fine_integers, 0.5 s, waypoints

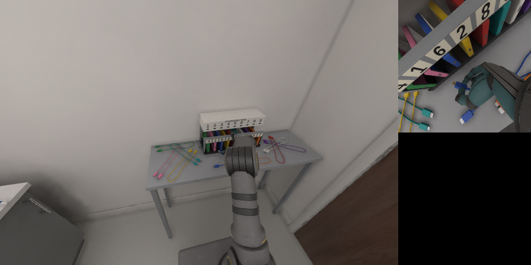R 580 -116 904, 25 82 -51, 43 -57 -70, 3, tips 15 27 90, 16 49 92, 5 37 53. Base. Camera 25 140 1504, 79 -17 -59, -21 -98 0
57953,-11557,90442,-21229,-3423,-5460,305,1504,2741,9023,1636,4863,9185,527,3748,5257,0,0,0

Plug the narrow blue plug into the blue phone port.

58296,-12201,90876,-18856,-15,-4847,0,1561,3504,8680,1725,4083,8776,528,3751,5248,-1,4,1
